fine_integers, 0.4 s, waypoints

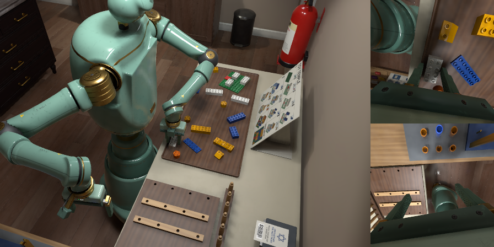R 158 -563 225, 0 0 -100, -99 -17 0, 110. L 264 -48 25, 1 1 -100, 100 4 1, 44. Base. Camera 546 -927 1091, -18 68 -72, 96 28 2
15766,-56258,22511,-24031,20203,-47,11000,26362,-4840,2543,21772,22596,251,4358,0,0,0

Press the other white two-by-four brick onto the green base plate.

15824,-56213,22571,-24033,20204,-49,11000,26397,-4854,2557,21805,22581,302,2080,-5,-11,1
